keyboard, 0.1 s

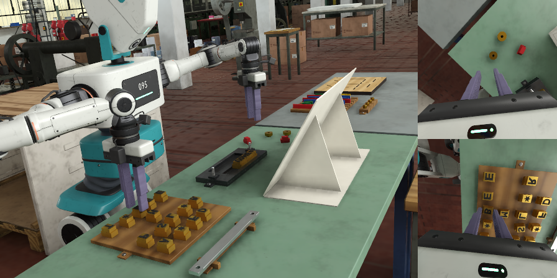R -228 461 1005, -1 100 0, 82 0 -57, 33. L 125 423 1597, 0 100 1, 43 1 -90, 38. Camera 496, -3 30 95, 99 10 0

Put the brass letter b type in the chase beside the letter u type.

R> f1 x18
